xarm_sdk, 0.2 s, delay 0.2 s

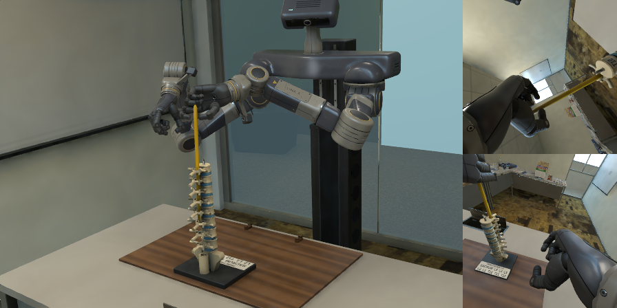R 532 -209 371, 9 42 -90, 99 -8 6, 20, tips 17 23 107, 17 71 107, 6 44 74, -10 40 66, -21 39 60. L 669 9 471, 92 31 -25, -32 95 0, 12, tips 18 -28 106, 18 -66 108, 6 -43 74, -10 -40 66, -21 -39 59. Base. Camera 1765 1023 780, -75 -61 -27, -62 78 -6
right.set_servo_cartesian([531.9, -209.3, 370.6, 176.3, -25.2, 86.9])
right.set_gripper_position(175)
right.move_thumb(16.7, 22.6, 106.7)
right.move_index(17.1, 71.1, 107.3)
right.move_middle(6.3, 43.7, 73.9)
right.move_ring(-9.8, 40.3, 66.0)
right.move_little(-21.4, 38.9, 59.9)
left.set_servo_cartesian([669.1, 8.8, 471.3, 179.4, 75.6, -162.1])
left.set_gripper_position(102)
left.move_thumb(17.6, -28.0, 106.0)
left.move_index(17.7, -66.0, 108.1)
left.move_middle(6.1, -43.1, 74.0)
left.move_ring(-9.7, -39.9, 66.1)
left.move_little(-21.1, -39.4, 59.1)
base.move(0.0, 0.0, 0.0)

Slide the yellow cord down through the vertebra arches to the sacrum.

right.set_servo_cartesian([532.2, -209.3, 370.6, 176.3, -25.1, 86.9])
right.set_gripper_position(177)
right.move_thumb(16.8, 22.5, 106.7)
right.move_index(17.1, 71.3, 107.4)
right.move_middle(6.3, 43.8, 74.1)
right.move_ring(-9.8, 40.5, 65.9)
right.move_little(-21.3, 38.9, 59.9)
left.set_servo_cartesian([668.3, 9.3, 486.7, 179.5, 75.7, -162.0])
left.set_gripper_position(104)
left.move_thumb(17.7, -28.0, 106.0)
left.move_index(17.7, -66.4, 107.9)
left.move_middle(6.1, -43.2, 74.1)
left.move_ring(-9.8, -39.9, 66.2)
left.move_little(-20.9, -39.5, 59.2)
base.move(-0.2, -0.2, 0.0)
